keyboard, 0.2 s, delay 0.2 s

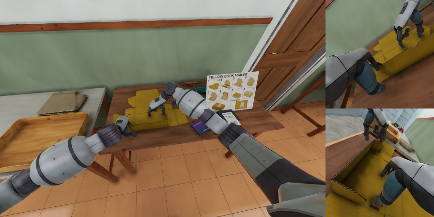R -52 657 553, -1 100 0, -99 -1 -13, 53, tips 22 7 153, 22 108 155, 8 54 93. L -237 629 395, -3 99 17, 17 17 -97, 29, tips 22 -24 152, 23 -90 149, 8 -56 78. Base. Head -9 47. Camera 1460, 0 73 68, 100 0 0

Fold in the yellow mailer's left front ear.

R> x2 L> d25
